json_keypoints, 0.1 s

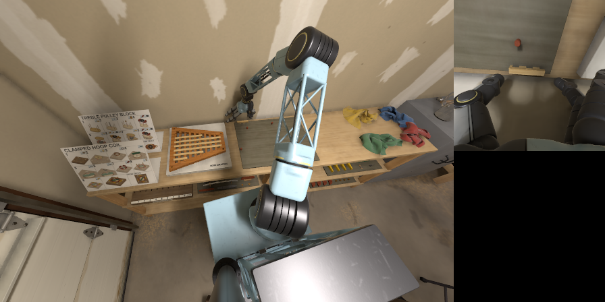R 794 -170 82, 15 -1 -99, 12 99 1, 101, tips 0 -64 176, 30 124 157, 0 61 178, -30 124 157. Base. Head -16 57. Camera 7 183 930, 52 -15 -84, -27 -96 0
{"arm": {"points": [776.4, -169.1, 201.1, 787.0, -230.1, 81.7, 801.3, -109.5, 83.1], "thumb": [0.0, -63.5, 176.3], "index": [30.3, 124.3, 157.4], "middle": [0.0, 61.2, 178.2], "ring": [-30.3, 124.3, 157.2]}, "base": [0.0, 0.0, 0.000], "head": [-0.278, 1.001]}

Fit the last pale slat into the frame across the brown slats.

{"arm": {"points": [778.2, -171.9, 183.8, 790.3, -233.3, 64.6, 803.0, -111.9, 65.9], "thumb": [0.0, -63.8, 176.3], "index": [30.3, 123.9, 156.9], "middle": [0.0, 61.7, 178.2], "ring": [-30.3, 124.1, 157.4]}}
